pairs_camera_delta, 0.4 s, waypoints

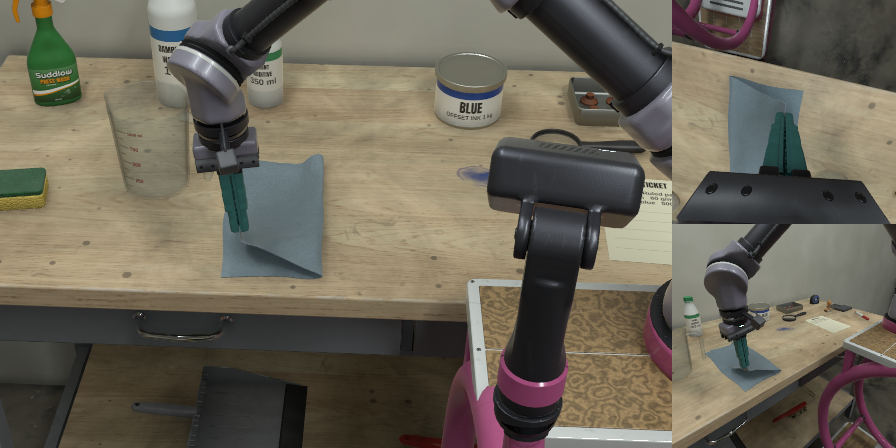R -132 -3 1375, 8 79 61, -99 11 -1, 1. Camera 1809, 1 -79 -61

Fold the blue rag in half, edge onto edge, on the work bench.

position x=-5 y=-2 z=-11 rotation rx=-0.1 ry=+2.0 rz=+1.5 grip=-1
